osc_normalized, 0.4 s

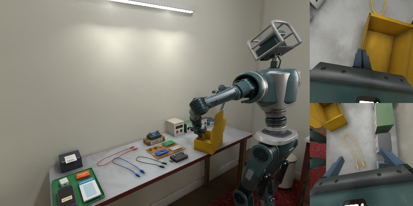R 528 -87 193, -11 54 -83, 98 18 -1, 110. L 369 255 66, 18 -47 -86, -93 -36 0, 3. Base. Camera -511 1169 629, 84 -49 -23, -52 -86 -4

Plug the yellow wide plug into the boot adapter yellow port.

[0.000, 0.000, 0.000, 0.000, 0.000, 0.000, -1.00, -0.002, 0.000, 0.000, 0.000, 0.000, -0.022, 0.64, 0.000, 0.000, 0.000]
